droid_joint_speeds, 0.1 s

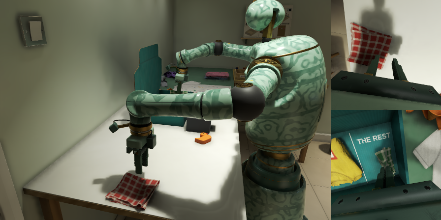R joints 111 23 -99 92 118 -102 89, 569 -103 878, 14 -9 -99, 19 -97 12, 3. L joints 112 91 -106 91 -123 99 -22, 418 591 833, -1 4 -100, 13 -99 -4, 36. Torso joints 210. Base. Camera 91 1106 1266, 40 -84 -37, -91 -42 0

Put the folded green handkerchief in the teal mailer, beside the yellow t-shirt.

[-0.01, -0.31, -0.16, -0.18, 0.02, -0.10, 0.20, 0.97, -0.02, 0.00, -0.01, -0.02, 0.02, -0.05, -0.09, 0.68, 0.000, 0.000, 0.000, 0.00]
